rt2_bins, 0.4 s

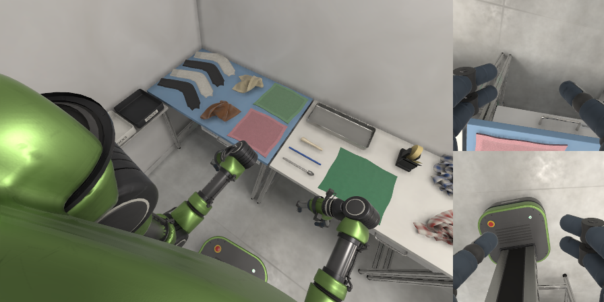R 397 -173 953, 0 1 -100, -9 -100 -1, 59, tips 0 -39 145, 12 38 146, -12 38 146. L 399 207 954, 0 1 -100, 0 100 1, 59, tips 0 39 145, 12 -38 147, -12 -38 147. Base. Head 29 60. Camera 87 28 1757, 44 24 -86, 48 -88 0

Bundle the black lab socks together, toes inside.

0 128 129 128 128 128 128 134 128 128 128 128 128 128 128 128 128 128 128 128 128 128 128 134 128 128 128 128 128 128 128 128 128 154 166 126 128 128
